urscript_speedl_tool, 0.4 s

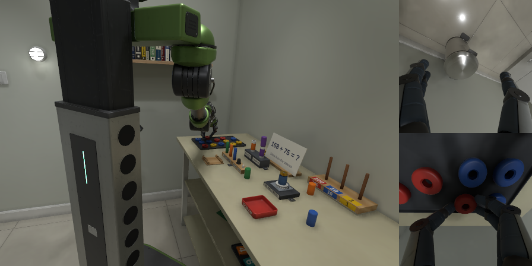R 80 478 1453, -18 96 21, -86 -5 -51, 34, tips 0 -27 145, 12 25 147, -12 24 147. L -544 649 1430, -30 96 -1, -67 -21 -71, 126, tips 0 75 145, 12 -74 147, -12 -74 147. Base. Camera 1292, 2 30 95, 100 -5 0

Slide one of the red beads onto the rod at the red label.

speedl(in_tool([0.091, -0.060, -0.179, 0.38, -0.39, 0.11]), a=5) # right
rq_move(218) # right
set_thumb([0.000, 0.004, -0.004]) # right
set_index([0.000, -0.005, -0.002]) # right
set_middle([0.000, 0.000, 0.000]) # right
speedl(in_tool([0.000, 0.000, 0.000, 0.00, 0.00, 0.00]), a=5) # left
rq_move(0) # left
set_thumb([0.000, 0.000, 0.000]) # left
set_index([0.000, 0.000, 0.000]) # left
set_middle([0.000, 0.000, 0.000]) # left
set_base([0.000, 0.000, 0.000])
